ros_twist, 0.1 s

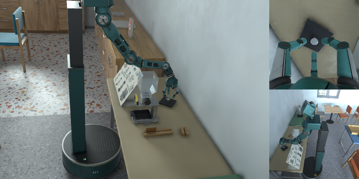R 582 -165 77, 0 -1 -100, -74 67 -1, 51, tips 0 -34 153, 29 17 152, -29 17 152. Base. Camera -171 -1718 1114, 25 82 -51, 97 -24 8

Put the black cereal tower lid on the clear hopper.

twist: {linear: {x: 0.007, y: 0.005, z: -0.011}, angular: {x: 0.00, y: 0.00, z: 0.00}}
gripper: {position: 0.051}
thumb: {thumb_x: 0.000, thumb_y: 0.000, thumb_z: 0.000}
index: {index_x: 0.000, index_y: 0.000, index_z: 0.000}
middle: {middle_x: 0.000, middle_y: 0.000, middle_z: 0.000}
cmd_vel: {linear: {x: 0.000, y: 0.000}, angular: {z: 0.00}}
